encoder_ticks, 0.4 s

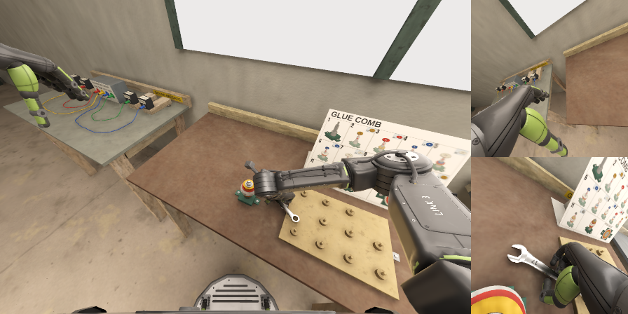R joints 78 30 -108 112 51 -102 147, 421 -158 -8, 0 3 -100, 52 -85 -3, 17, tips 16 24 107, 17 69 108, 7 44 74, -10 41 66, -21 39 59. L joints 105 74 -62 103 86 -98 27, 433 391 381, 0 0 -100, -100 0 0, 96, tips 15 12 123, 21 -106 124, 4 -106 125, -13 -107 122, -28 -104 102. Torso joints 452. Base. Head 0 46. Camera 103 2 561, 69 0 -72, 0 -100 0
2940,2384,819,3321,2624,891,3720,17,16,24,107,17,69,108,7,44,74,-10,41,66,-21,39,59,3246,2892,1343,3221,3026,931,2358,96,15,12,123,21,-106,124,4,-106,125,-13,-107,122,-28,-104,102,452,0,0,2048,2049,2570

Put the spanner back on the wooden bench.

2940,2384,820,3321,2625,891,3720,8,17,29,107,18,60,108,7,44,74,-10,41,66,-21,39,59,3246,2892,1343,3221,3026,931,2358,96,15,12,123,21,-106,124,4,-106,125,-13,-107,122,-28,-104,102,452,0,0,2048,2049,2570
